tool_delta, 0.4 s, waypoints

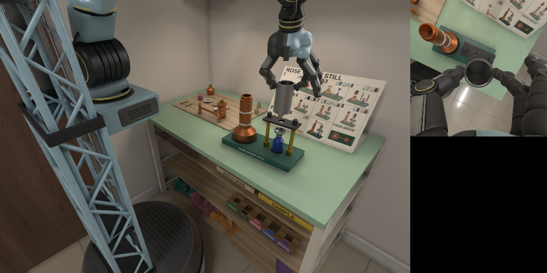R 246 218 664, 16 94 30, 92 -3 -40, 50, tips 0 -38 176, 30 95 176, 0 35 178, -30 94 177. Base. Camera 1285, -3 52 86, 100 5 0

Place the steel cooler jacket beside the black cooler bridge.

R511500511500500500485t500510498i500500500m500486496r500500500 B500500500
